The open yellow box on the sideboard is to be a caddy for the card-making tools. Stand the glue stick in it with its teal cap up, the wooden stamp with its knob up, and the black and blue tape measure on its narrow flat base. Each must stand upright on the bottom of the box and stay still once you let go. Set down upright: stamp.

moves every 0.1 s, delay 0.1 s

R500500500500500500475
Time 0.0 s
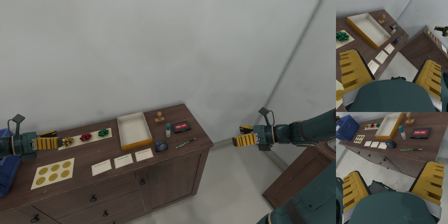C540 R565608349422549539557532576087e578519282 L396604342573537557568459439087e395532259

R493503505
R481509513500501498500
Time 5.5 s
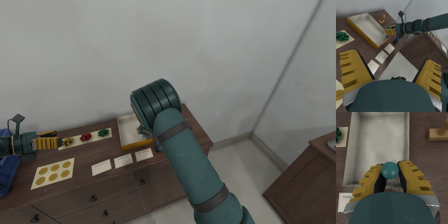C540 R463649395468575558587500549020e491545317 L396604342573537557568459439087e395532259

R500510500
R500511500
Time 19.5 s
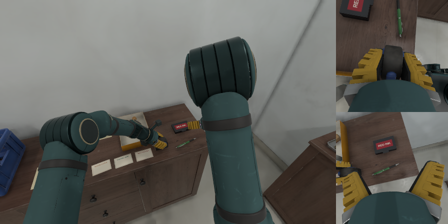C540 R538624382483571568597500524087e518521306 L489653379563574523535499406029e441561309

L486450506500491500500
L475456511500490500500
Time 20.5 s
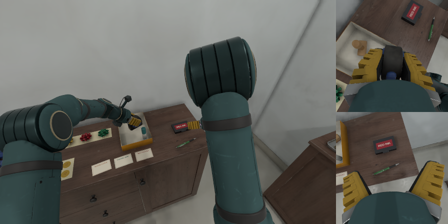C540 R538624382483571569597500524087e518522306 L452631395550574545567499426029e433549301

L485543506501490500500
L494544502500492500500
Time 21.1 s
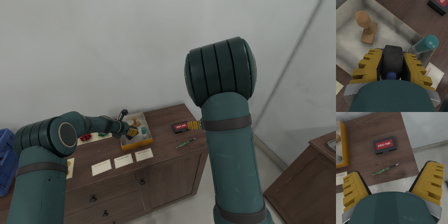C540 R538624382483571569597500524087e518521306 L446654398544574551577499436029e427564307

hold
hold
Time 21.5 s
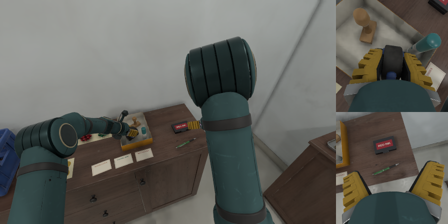C540 R538624382483571569597500524087e518522306 L446655398544574552577500436029e427565307

L500511499
L500508500
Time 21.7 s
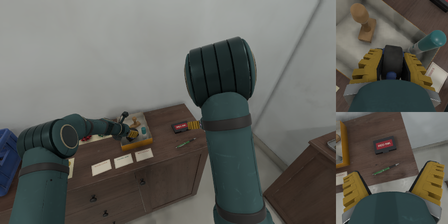C540 R538624382483571569597500524087e518522306 L446657398544574551577499436029e427567308

L500505500
L500504500500499500531
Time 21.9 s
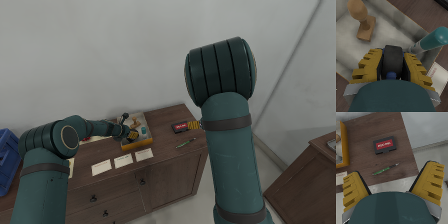C540 R538624382483571569597500524087e518522306 L446659398544574551577499436029e426568308

hold
hold
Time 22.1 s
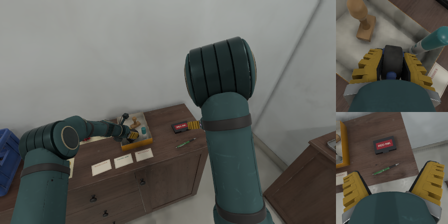C540 R538624382483571569597500524087e518522306 L446660398543574552577499436030e426569308

hold
hold
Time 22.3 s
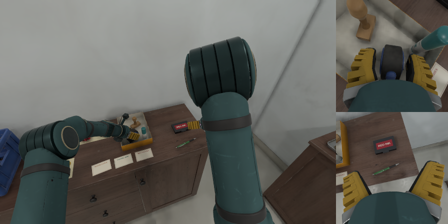C540 R538624382483571569597500524087e518522306 L446660398543574552577499436056e426569308

hold
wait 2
L497488497e503488497
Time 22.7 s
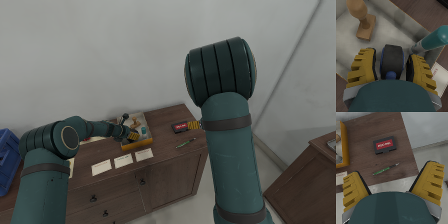C540 R538624382483571569597500524087e518522306 L446660398543574552577499436056e426569308

L494474493
L493462491501500500500
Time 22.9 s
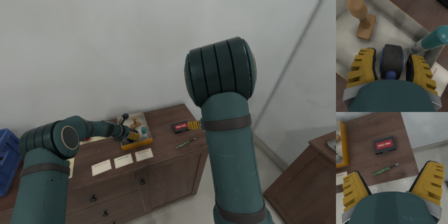C540 R538624382483571569597500524087e518522306 L445659397543574552577499437056e427567308

R500500499 L491458489501500499500
L490455489502500498500
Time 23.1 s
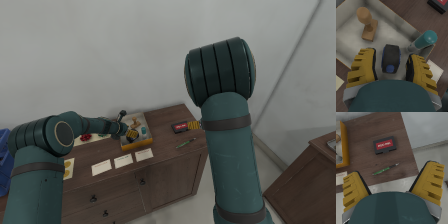C540 R538624382483571569597500524087e518522306 L444651395543574552577500437056e426561305

L491456489504500497531
L492456490504500497500
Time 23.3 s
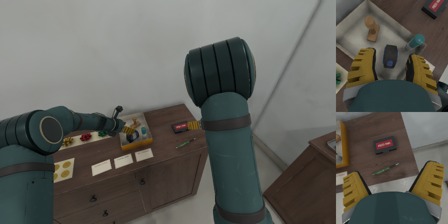C540 R538624382483571569597500524087e518522306 L442641393544572553577500437056e424553301

L492461490503500497500
L494468492503501497500
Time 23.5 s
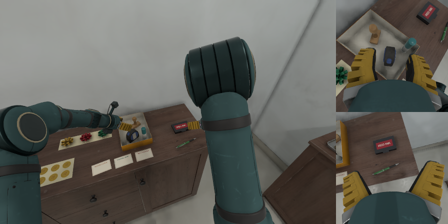C540 R538624382483571569597500524087e518522306 L440632391545569556578500437056e422547296

L495476495
L497487498
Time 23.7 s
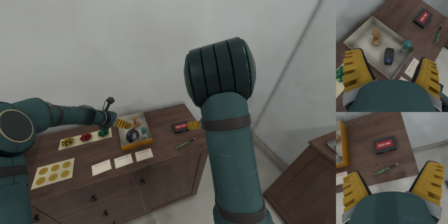C540 R538624382483571569597500524087e518522306 L438624389547567558577500437086e420542292

hold
L500500500
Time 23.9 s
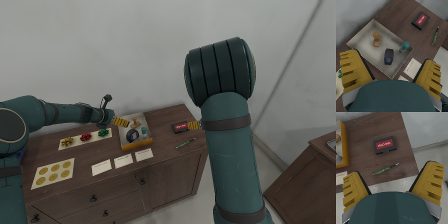C540 R538624382483571569597500524087e518522306 L438621388547567558577500436087e420541291

hold
hold
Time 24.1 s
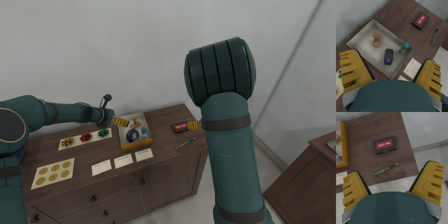C540 R538624382483571569597500524087e518522306 L438621388547567558577500436087e420541291

hold
hold
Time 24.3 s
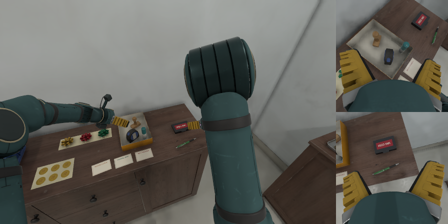C540 R538624382483571569597500524087e518522306 L438621388547567558577500436087e420541291

hold
hold
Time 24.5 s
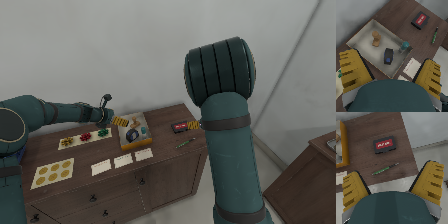C540 R538624382483571569597500524087e518522306 L438621388547567558577500436087e420541291

hold
hold
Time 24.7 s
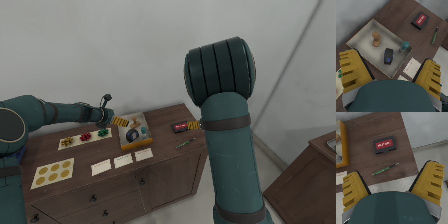C540 R538624382483571569597500524087e518522306 L438621388547567558577500436087e420541291

done
